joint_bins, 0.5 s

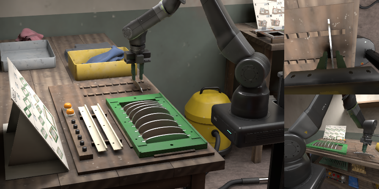R joints 41 43 82 0 54 48, 415 -392 922, 0 0 -100, -100 -1 0, 23. Torso joints 469. Base. Camera 968 1551 1625, -26 -89 -36, -96 28 0

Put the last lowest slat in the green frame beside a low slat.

127 129 130 128 125 129 54 128 128 128 128
